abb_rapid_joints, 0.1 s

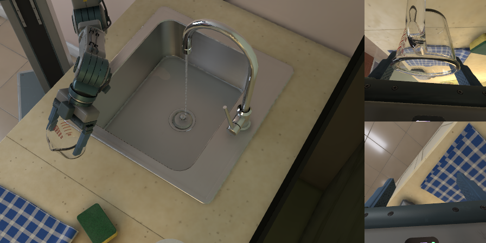R joints 48 0 68 0 -116 0, 725 -240 1084, 0 0 -100, 0 100 0, 110. L joints 22 0 99 32 -95 -44, 644 133 1056, 37 -52 -77, 82 58 0, 95. Torso joints 918. Camera 1224 318 2055, -49 11 -87, 21 98 0
T_ROB_R: MoveAbsJ [47.8,0.0,68.0,0.0,-115.7,0.0], vmax, fine, tool0;
T_ROB_R: g_MoveTo 110.0;
T_ROB_L: MoveAbsJ [22.4,0.3,99.4,31.9,-94.8,-44.5], vmax, fine, tool0;
T_ROB_L: g_MoveTo 95.1;
Set_torso [917.9];

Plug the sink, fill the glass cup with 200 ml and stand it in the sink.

T_ROB_R: MoveAbsJ [47.7,0.0,68.1,0.0,-115.7,0.0], vmax, fine, tool0;
T_ROB_L: MoveAbsJ [22.4,0.3,99.5,31.9,-94.9,-44.4], vmax, fine, tool0;
T_ROB_L: g_MoveTo 85.4;
